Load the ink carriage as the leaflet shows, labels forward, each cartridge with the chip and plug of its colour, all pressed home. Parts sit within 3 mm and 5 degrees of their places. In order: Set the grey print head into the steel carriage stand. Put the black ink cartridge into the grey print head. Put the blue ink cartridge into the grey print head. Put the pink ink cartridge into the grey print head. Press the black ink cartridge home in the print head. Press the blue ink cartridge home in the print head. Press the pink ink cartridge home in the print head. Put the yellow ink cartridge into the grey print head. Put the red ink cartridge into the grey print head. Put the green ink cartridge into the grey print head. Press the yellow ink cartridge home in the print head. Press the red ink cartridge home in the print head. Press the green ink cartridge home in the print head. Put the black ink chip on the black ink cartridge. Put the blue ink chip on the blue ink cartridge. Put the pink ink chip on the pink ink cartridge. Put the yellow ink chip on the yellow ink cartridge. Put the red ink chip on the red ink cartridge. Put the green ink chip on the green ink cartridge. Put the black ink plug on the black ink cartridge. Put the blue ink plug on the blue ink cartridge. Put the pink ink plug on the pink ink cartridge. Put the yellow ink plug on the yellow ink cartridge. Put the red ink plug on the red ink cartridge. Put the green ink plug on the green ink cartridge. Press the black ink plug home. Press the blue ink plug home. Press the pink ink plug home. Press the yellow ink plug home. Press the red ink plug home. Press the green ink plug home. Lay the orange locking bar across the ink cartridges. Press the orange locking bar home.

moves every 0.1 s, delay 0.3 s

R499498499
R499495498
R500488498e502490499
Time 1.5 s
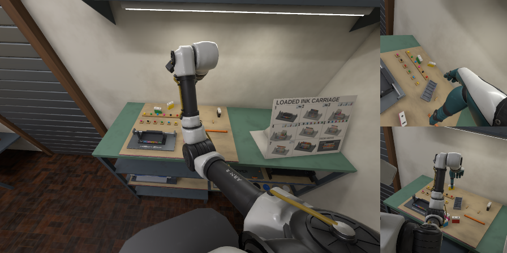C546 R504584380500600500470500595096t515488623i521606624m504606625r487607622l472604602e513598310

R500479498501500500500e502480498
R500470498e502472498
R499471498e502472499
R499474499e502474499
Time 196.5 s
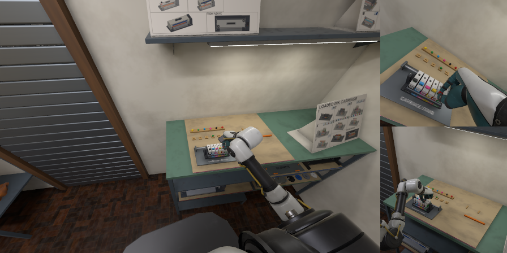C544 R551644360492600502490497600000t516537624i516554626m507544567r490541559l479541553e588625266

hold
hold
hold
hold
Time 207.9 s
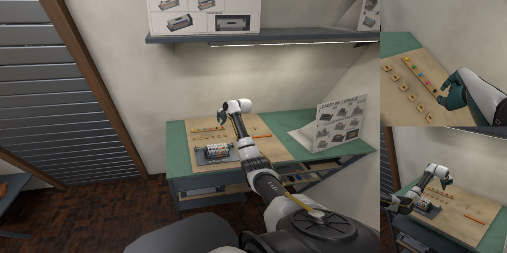C544 R553644411497600503457496590005t515532625i516561626m506544573r490540566l479539559e562610310

R500518503
R500508499
hold
hold
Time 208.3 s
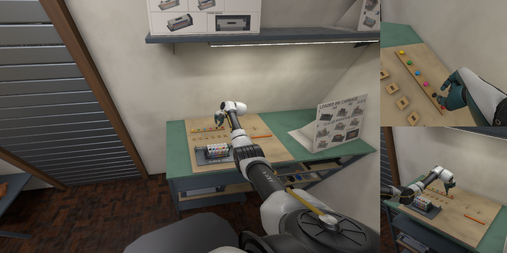C544 R553656417498600503453496588005t515532625i516561626m506544574r490540566l479539559e556605315

hold
hold
R500498498
R500497497
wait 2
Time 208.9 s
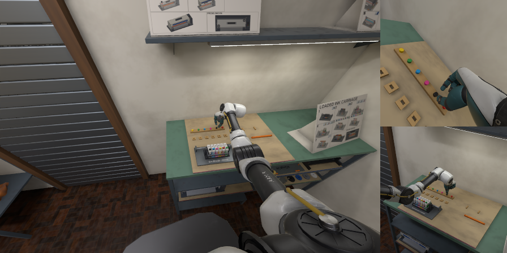C544 R553656417498600504454496589005t515532625i516561626m506544574r490540566l479539559e556605316

hold
R497506497t500498500i499503500
R495512496
R496513496
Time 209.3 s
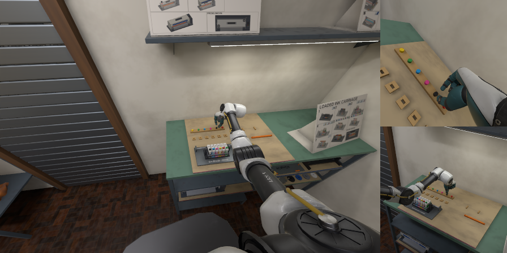C544 R553656416498600504454496589005t515532625i516561626m506544574r490540566l479539559e556605315

R498505498i500501500
R499501498
R499499498
hold
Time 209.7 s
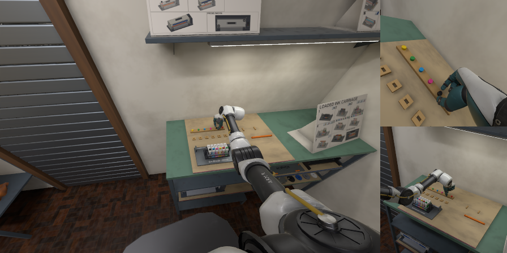C544 R552661416498600504454496589008t515530625i515564625m506544574r490540566l479539559e555606315

hold
Rt500505500i500495500
Rt500505499i500496499
Rt500504500i500496500
R499498499t500504499i500498499
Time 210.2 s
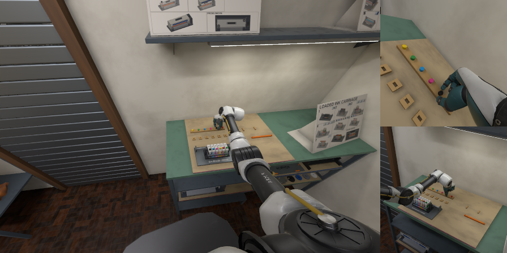C544 R552661416498600504454496589008t515530625i515564625m506544574r490540566l479539559e555606315

Rt500508497i501494498m500500498r500500498l500500498
Rt501511496i502492497m500500497r500500497l501500497
Ri501493498m500500497r500500497
Rt501512497i501493498m500500497r500500497l501501497
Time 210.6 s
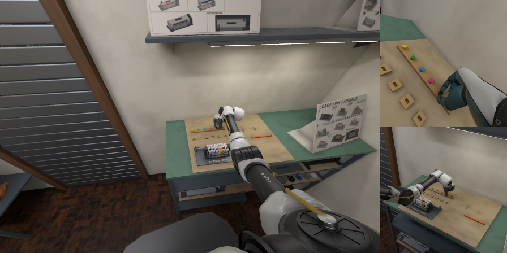C544 R552661416498600503454496589004t515532625i516559625m506544574r490540566l479539559e555606315

Rm500500497r500500497
Rm500500497r500500497l500500498
R499497499t501513496m500500497r500500497l500500498
R499494499m500500497l500500498
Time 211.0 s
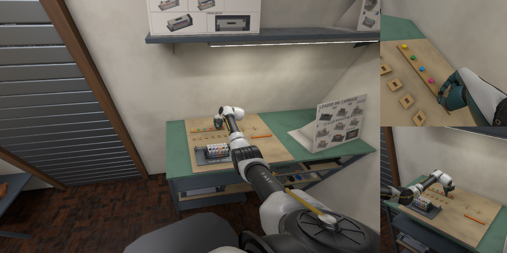C544 R552661416498600503454496589003t515532624i516557624m506544570r490540562l479540555e555606315

R499487499
R499469498i501492497m500500497r500501498l500501498
R498454494500499500500t501507498i501494498m500500497
R494448483500497500500t501505499i501495499m500501498r500501499
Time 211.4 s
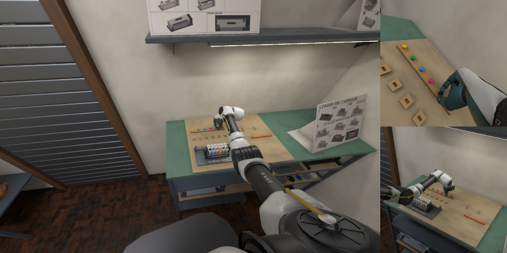C544 R552660416498600504454496589001t515534624i516557625m506544566r490540559l479540553e555606315

R490455470500495500500t500507498i501493498r499502500l500501500
R484471456500492500500t500508498i501491497r499502499
R479487446499491500500t501510497i502490496l500501500
R475497437499489501500r500501499
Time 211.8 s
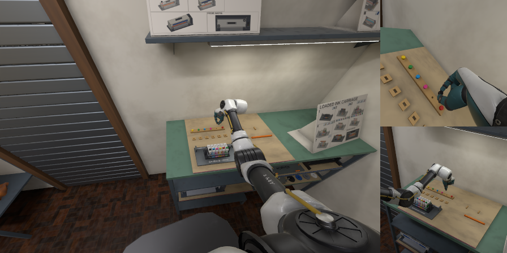C544 R550643412498600504452496587002t515535624i516558625m507545563r490541557l478541551e561610310

R473499431499488501500t502511497
R473500430499487500500i501491497m500500499
R473500434499488500500
R478500447499490500500
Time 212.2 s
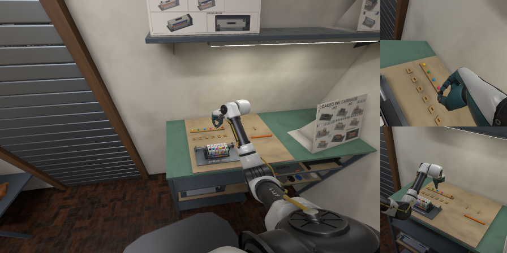C544 R542638390498600505441495580001t515535624i517558624m507545563r490543556l478542551e570622294

R484501462498493501500
R491505478498496501500
R496509491499498500500t502509498
R498508498t501505498i500494498
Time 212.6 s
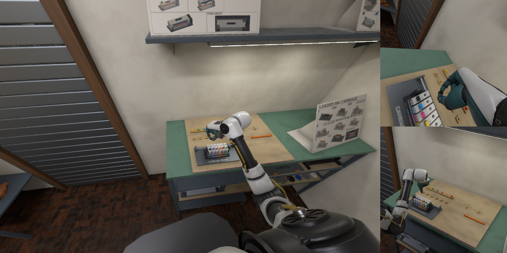C544 R533638368498600505430495571001t515535624i517558625m507545562r490543556l478542551e573627283

R499504500t501503499i500496499m500500502r500500501l501499501
Rm500499503r500499502
Rm500499503l501499502
hold
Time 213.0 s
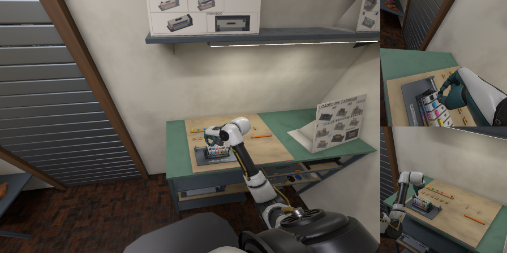C544 R531641363497600503427496569002t515534624i516558625m507545562r490543556l478542551e574629279

hold
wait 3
R498499500
hold
hold
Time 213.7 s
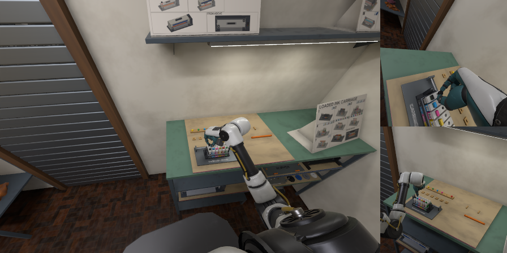C544 R531642363497600503427496569002t516534624i516558625m507544566r490542558l479541553e574629279

hold
R500500499
R500501499
R500503499
R499503500
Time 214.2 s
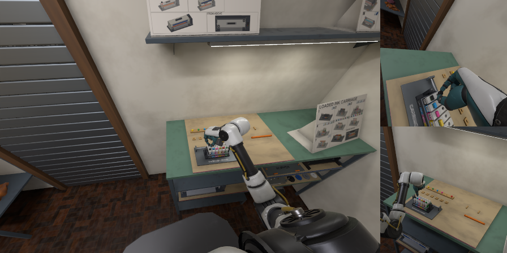C544 R531642363497600503427496569002t516534624i516558625m507544566r490542558l479541553e573629279

R499502500
R499501500
hold
R499500499
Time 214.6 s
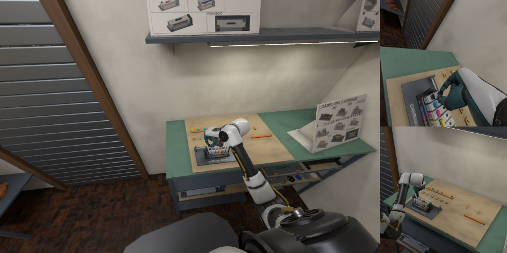C544 R531643363497600503427496569002t516534624i516558625m507544566r490542558l479541553e573629278

Rt500505499i501494498m500500501r500500501
Rt500506499i501493498r500501500
Rt500509498i501490497m500501499r500500499l500500499
Rt501514496i502486495m500501498r500501498
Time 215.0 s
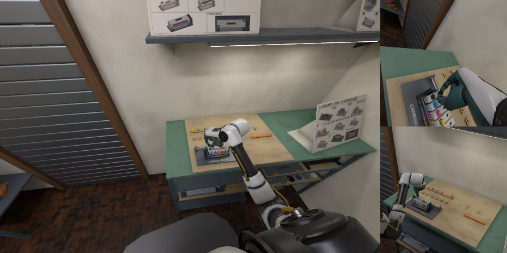C544 R531644363497600503427496569002t516534624i516558625m507544566r490542558l479541553e573629278

R499500499t502515495i503485494m500501498l500501498
R499502500t501512496i502488496m500500498r500501498
R499504500t501510497i502491497
R499505500t501509497
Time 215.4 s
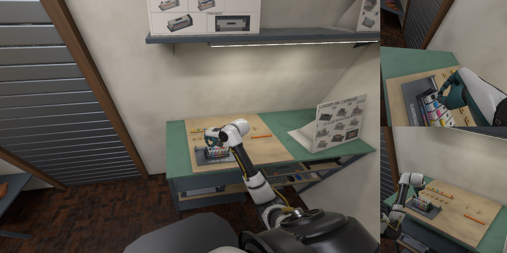C544 R531644363497600503427496569001t515535624i516557625m507545565r490543558l478541552e573629278

R499506499t501508498i501492497
R499506499
R499506500t502510497i501490496
Rt502512496i502488495
